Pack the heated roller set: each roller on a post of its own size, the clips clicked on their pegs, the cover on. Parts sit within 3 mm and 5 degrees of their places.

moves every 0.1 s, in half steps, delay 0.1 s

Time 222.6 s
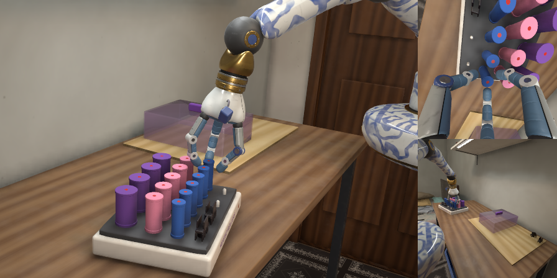C519 R505586469480598494417487554039t500472646i524513646m476513647e587493501

R502440536504486500500
R502448561504486500500
R504462588505486502500
R505478603505486502500
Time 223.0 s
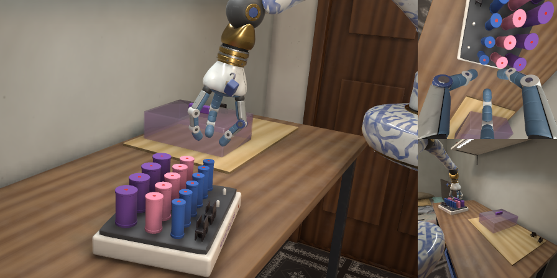C519 R505574478480598495412484545042t500471646i525514646m475514647e590485505

R506492612504484500500
R505502614506486499500
R505506614506486499500
R506508612506486499500
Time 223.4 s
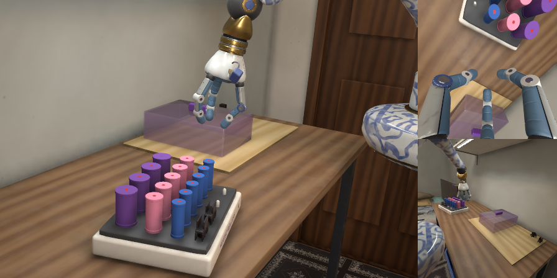C519 R506573498480598496408482536042t500471646i525514646m475514647e591476516

R506508612507486501500
R504508613507486501500
R504508613504486500500
R505508614504486500500
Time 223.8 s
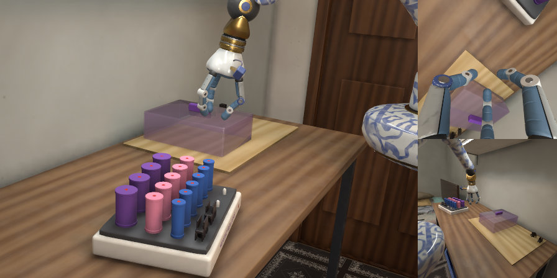C519 R507575524480598498405481524042t500471646i525514646m475514647e591473528

R507508613506486499500
R506508612507486501500
R507510613507486501500
R507508613504486500500e496506550
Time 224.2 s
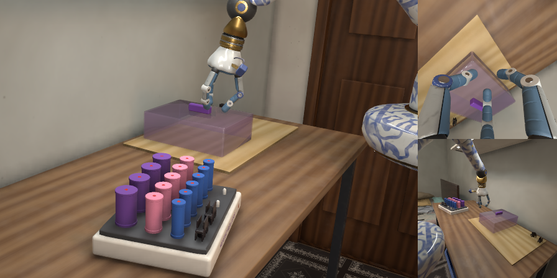C519 R509577548479598499403480513042t500471646i525514646m475514647e591472540

R506508612504486500500e495510551
R504508613504486500500
R505508614507486501500
R507508613507486501500
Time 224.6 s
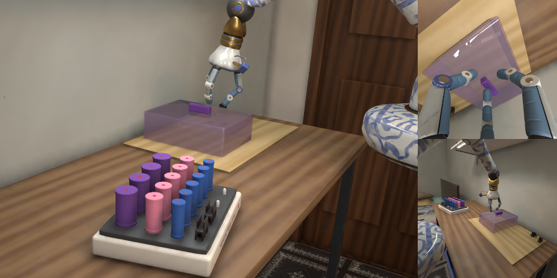C519 R510578572480598500402480502042t500471646i525514646m475514647e590473552

R506508612507486501500
R506508612504486500500
R504508613504486500500
R506508612504486500500
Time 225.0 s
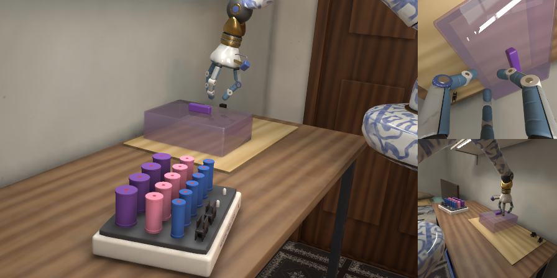C519 R511580595480598502402480491042t500471646i525514646m475514647e589478564

R506508612507486501500
R506510612507486501500
R506514612507486501500
R505522610505486502500
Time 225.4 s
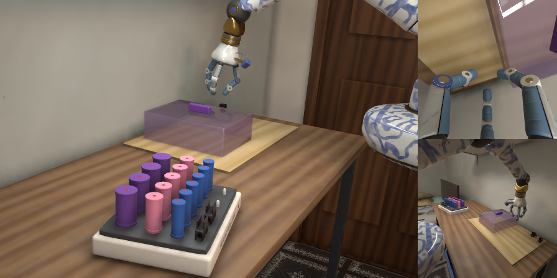C519 R512582618480598503404481480042t500471646i525514646m475514647e589486577

R504532605505486502500
R504542601507486501500
R504554585507486501500
R503560567507486501500
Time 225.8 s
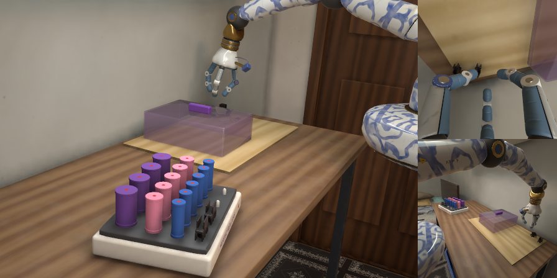C519 R513590640479598505407482469042t500471646i525514646m475514647e589501589

R500552544505488502500
R499538526504492500500
R498520513
hold
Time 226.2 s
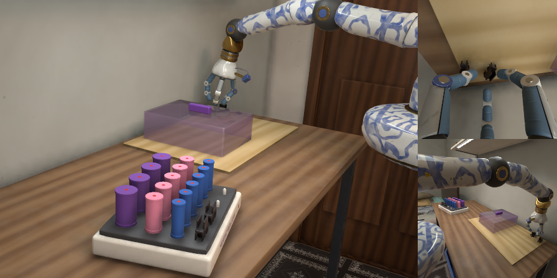C519 R514600649479598506409483462042t500471646i525514646m475514647e588517595

R500500500
hold
hold
hold
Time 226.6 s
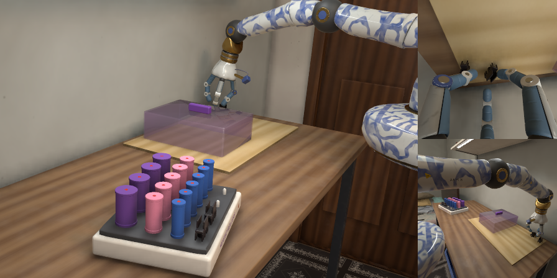C519 R514600649479598506409483462042t500471646i525514646m475514647e588518595

R497510499t500505500i497498500m504498500
R496522497501500502500
R496524497i497498500m504498500
R499516498t500505500i497498500m504498500
R500508500t500505500i497498500m504498500
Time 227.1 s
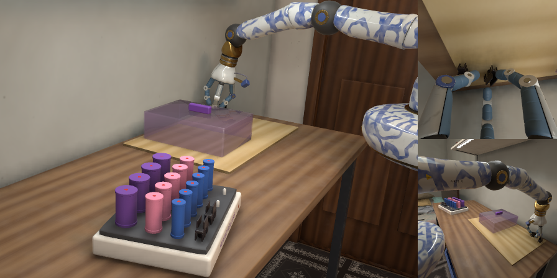C519 R513603649479597507409483462034t500476646i522513646m478512647e587520595

Ri496498500m504498500
Rt500505500m501500500
Rt500505500i496498500m500501499
Ri496498500m500501499
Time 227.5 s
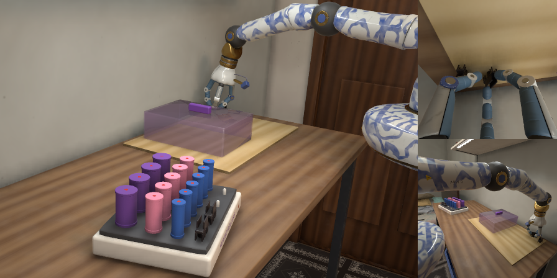C519 R513604648478597507409482462028t500481646i521512647m480511647e587520595

Rt500505500i496498500
Rt500505500i495497500
Rm501500500
Rt500505500i495497500
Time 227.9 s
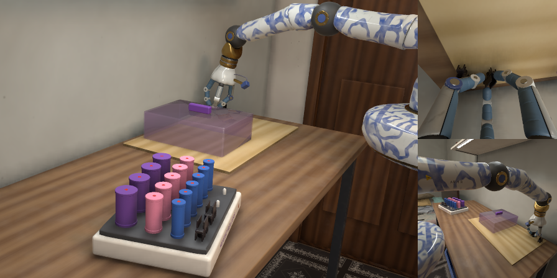C519 R513604648478597506409482462024t500487646i519511647m478512647e587520595

Rt500505500i494497499
Ri494496499
Rt500505500i494496499
Ri494496499
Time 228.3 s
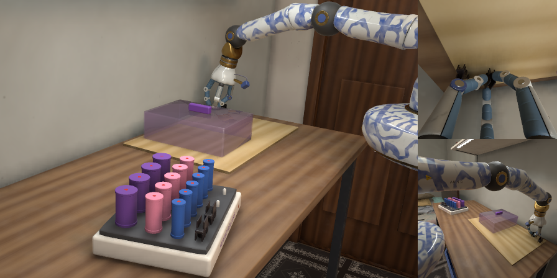C519 R513604648478597506409482462019t500493647i516509647m476512647e587520595

Ri494496499
Rt500500499i493496499
Ri493496499
Rt500490500i498498499m513494499
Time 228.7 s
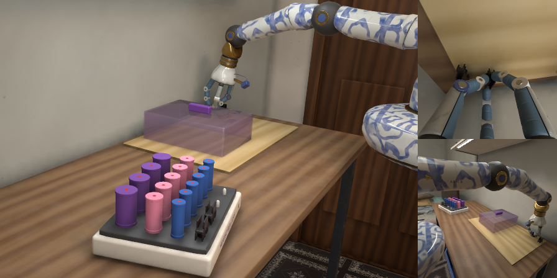C519 R513604648478597506409482462017t500495647i515509648m476512648e588520595

R499502503t500482499i505503498m510496498
R500500500t500478500i512507498m505499498
R500500500t500487500i512509498m502501497
R500496500i510508498m500502498
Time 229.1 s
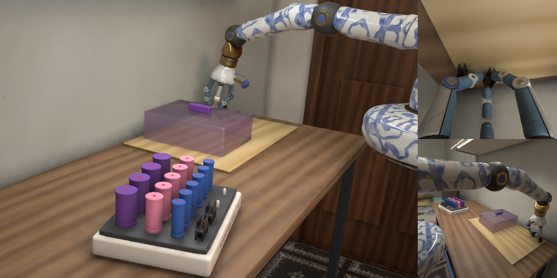C519 R513604649478597507409482462022t500483646i515507647m480510648e588520595

Ri504503500m497502500
R500498500500498500500i499499501m496502501
R499498503501492502500
R497498506501488502500
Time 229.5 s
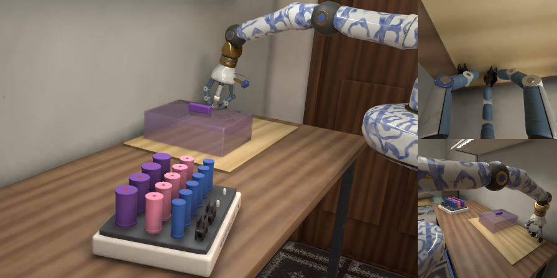C519 R513603649478597507409483461037t500473647i525515646m480512646e587520595

hold
R499502503500496500500
hold
hold
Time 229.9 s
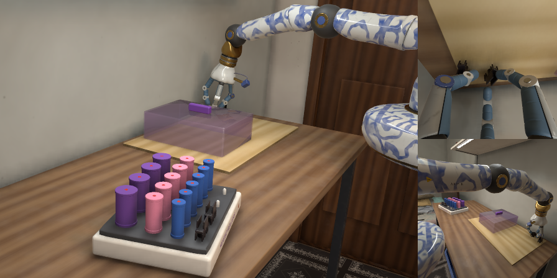C519 R513603650477597506412482456036t500473647i523513646m478513647e588522595

hold
R502500499500498500500t500505500i496498500m504497500
R503500496498496501500
Rt500505500i496498500m504497500
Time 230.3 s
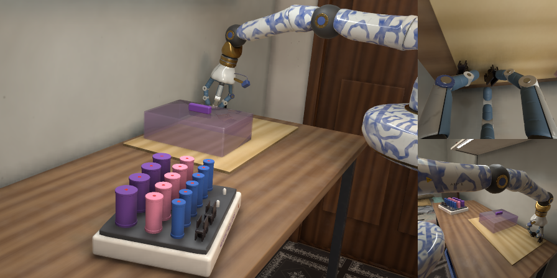C519 R513603649477597505412482455033t500476647i521512646m479512647e588522596

Rt500505500i496498500m504497500
Rt500505500i496498500m504498500
R502500499t500505500i496498500m505498500
Rt500505500i501500500m500501500
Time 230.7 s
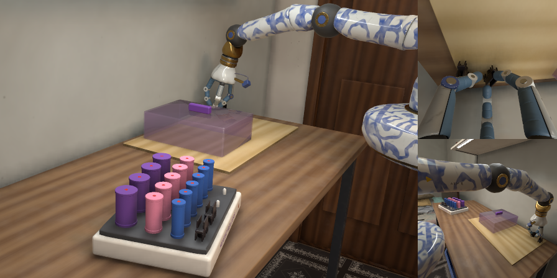C519 R513603649477597505413481455023t500482647i518511647m482509647e588521596

Rt500505500
Rt500505500m500501499
Rt500505500
Rt500505500
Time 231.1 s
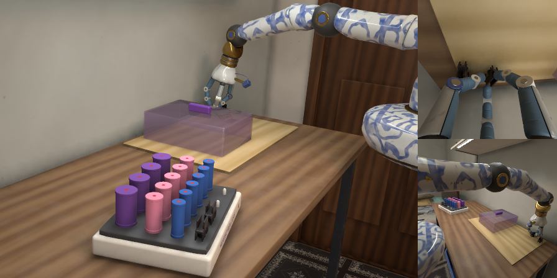C519 R513603649477597505413481455021t500488647i519511647m482510647e588521596

Rt500505500
Rt500505500
Rt500501499i498499499m502499499
Rt500503498i494497498m506497498
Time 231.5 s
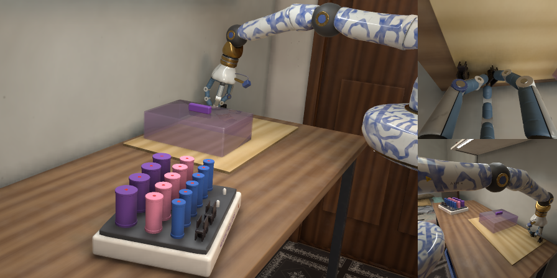C519 R513603649477597505413481455017t500494647i519511647m482510647e588521596

Rt500505496i490495495m510494495
Rt500506496i488494495m511494495
Rm511495495
R500496500
R501486497
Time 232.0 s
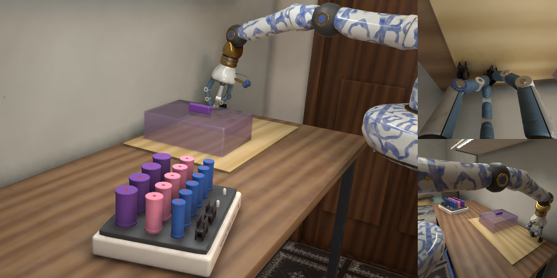C519 R513603649477597505413481455012t500496644i517509646m484508646e588521596

R501470493
R500444488500504500500t500505498
R503424480499508498500
R503410464499510498500
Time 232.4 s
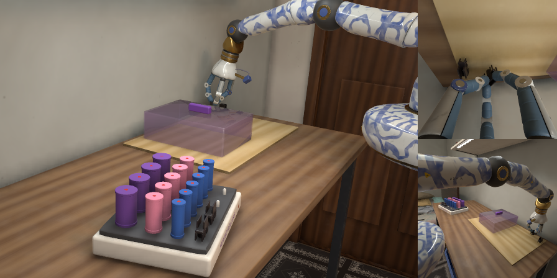C519 R513599648477597505413481455012t500495644i517509646m484508646e589515595

R503410448499510498500
R502426423499512498500
R501446405499512498500
R502466393499510498500
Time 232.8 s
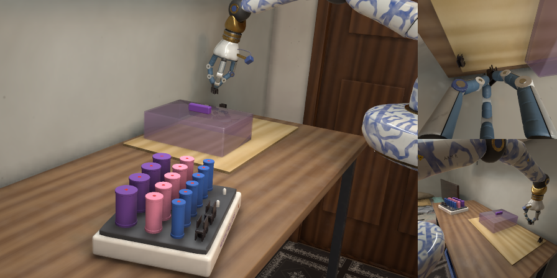C519 R513580637478597507409482462011t500496645i517509646m484508646e591495588

R503478391499510498500
R503488388499510498500
R502492386499510498500
R502496386499510498500
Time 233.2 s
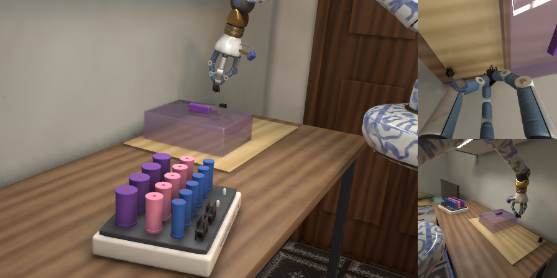C519 R514575615479597508407482469011t500496645i517509646m484508646e592479574

R501496387497510499500i489495495m511497496
R502496389497512499500
R503496388499512498500e501476428
R502496386499510498500e503480427
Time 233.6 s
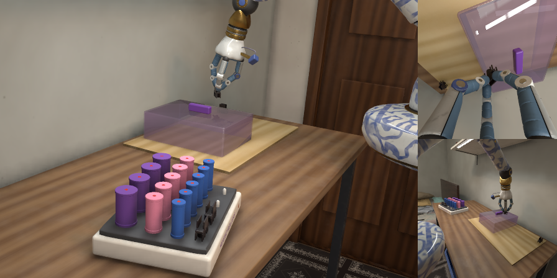C519 R514574594479597509405482475011t500496645i517509646m484508646e593472561

R502494386500510500500
R501494387500510500500
R501496387499510498500
R502496386499510498500
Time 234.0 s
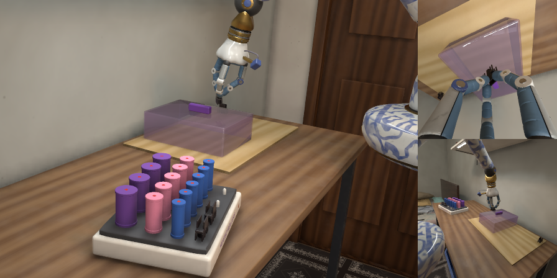C519 R514573568480597511403482484011t500496645i518509646m484508646e594468546

R503496388500510500500
R502496386498510501500
R503496388499510498500
R503496388499510498500
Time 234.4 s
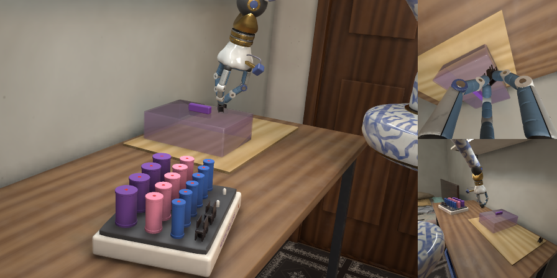C519 R515572544481597513402482491011t500496645i518509646m484508646e596467533

R502496386500510500500
R502496386498510501500
R501494387498510501500
R501494387500512500500
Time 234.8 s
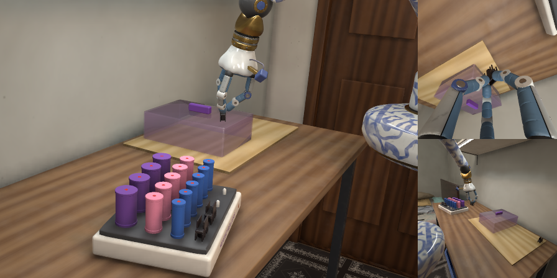C519 R515572524483598514401483498011t500496645i518509646m484508646e596469521

R502496386500510500500
R502496386500510500500
R503496388500510500500
R503500388498510501500
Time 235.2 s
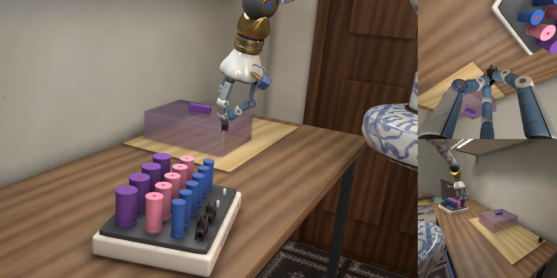C519 R515571497484598515402483506011t500496645i518508646m484508646e596475510

R503506388499510503500
R503520391499510503500
R503538400500510500500
R502558426500510500500
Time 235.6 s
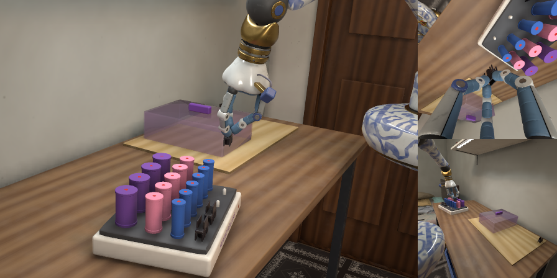C519 R516572474485597517403482514011t500496645i518508646m484508646e595485498

R499570454499510503500
R498564480499508503500
R500546496
R500524500498502501500i488496495m511498495
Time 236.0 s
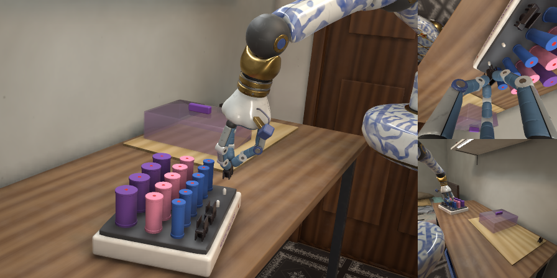C519 R516585463486597518404482521011t500496645i518508646m484508646e592498491

hold
hold
Rt500504498
hold
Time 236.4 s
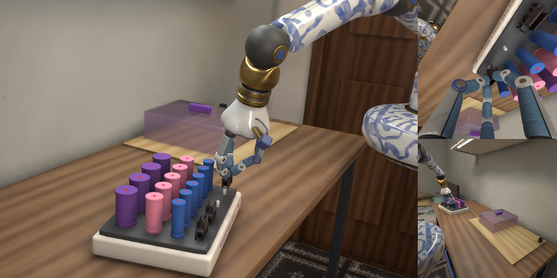C519 R516588463486597518404482522011t500496645i518509646m485508646e592500490

Rm511497495
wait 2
R499502503501500502500
R497506504503500505500
R497508504504498507500
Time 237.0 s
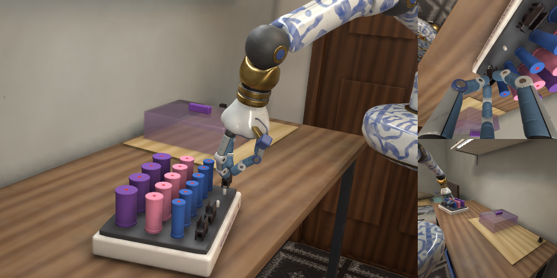C519 R516588463485597518404481522011t500496645i518509646m485508646e592499490

R497508502503498505500
R498510501
R500512500
R501512502
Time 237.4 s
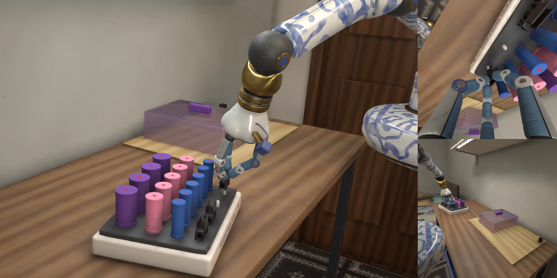C519 R515590463482596520405478521011t500496645i518509646m485508646e593500489

R501512502
R500512500
R500512500t500503498i488497495m510498496
R500512500t500501499i491498496m507499497
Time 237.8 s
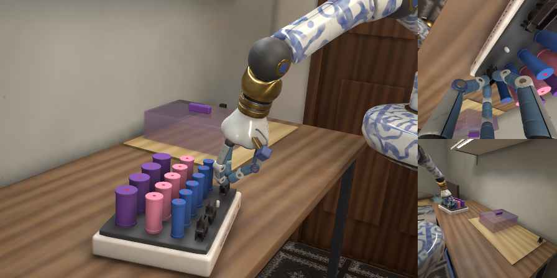C519 R515593463482596520405478521011t500496645i518509646m485508646e592501489

R501514502t500502499i490498496m508498497
R499518503t500503498i489497495m509498496
R499520503t500504498i488496495m511497496
R499524503
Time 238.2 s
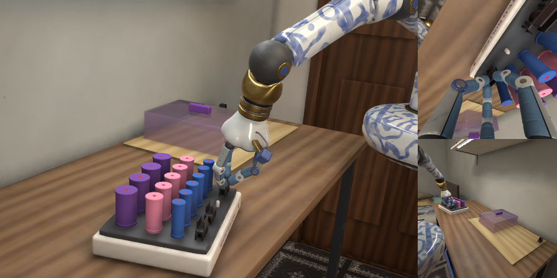C519 R515594463481596520405477521012t500496644i517509646m484509645e592502489

R499526503t500504498i489495496m510495496
R498500501
R499500503i490495496
hold
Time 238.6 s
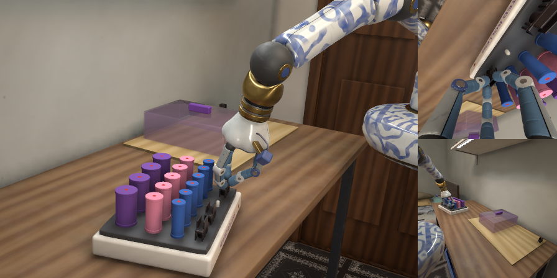C519 R516594463481596520405477521011t500496644i517509646m484508645e592502489

hold
hold
hold
R500500504
R500496504
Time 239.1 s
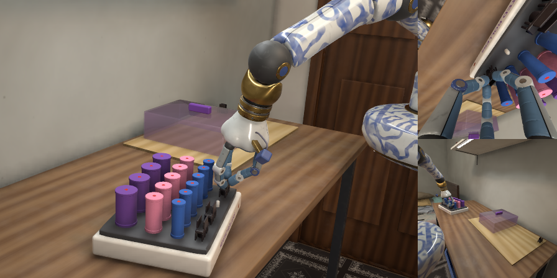C519 R515594463482596520405478521011t500496645i517509646m484508645e592502489

hold
Rt500505497i488496495m509496497
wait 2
Rt500503499i494498498m504498498
R500496504t500500501i499500500m500500499
Rt500499500i501500500m499501500
R499496503t500498500i501501500m498501500
